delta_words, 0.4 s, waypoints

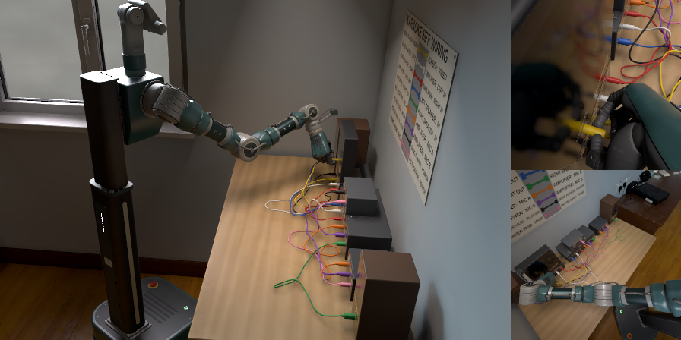R 344 879 1784, 57 79 25, -8 35 -93, 1, tips 15 36 105, 19 59 109, 6 45 62, -11 43 56, -22 42 51. Base. Camera 1767, 1 46 89, 100 -2 0

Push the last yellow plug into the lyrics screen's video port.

R left 24 up 18 away 3 tipaway 0 open 10t501492501i499509499m500499505r500499503l500499503 B500500500
